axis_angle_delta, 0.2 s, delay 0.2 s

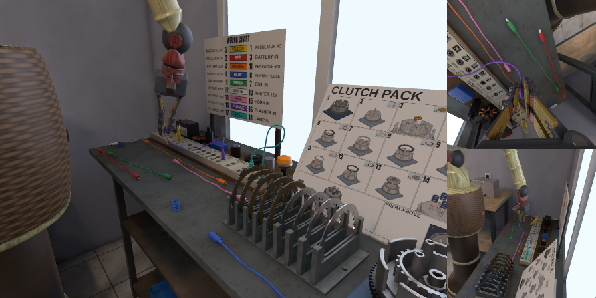R 495 81 126, -5 33 -94, -87 44 20, 11. Camera 104 -704 330, 59 74 -31, 77 -63 -3

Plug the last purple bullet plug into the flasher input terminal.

position: 0.3 -4.0 2.1; rotation: 0.31 0.32 -0.89 49.6; gripper: 0.0
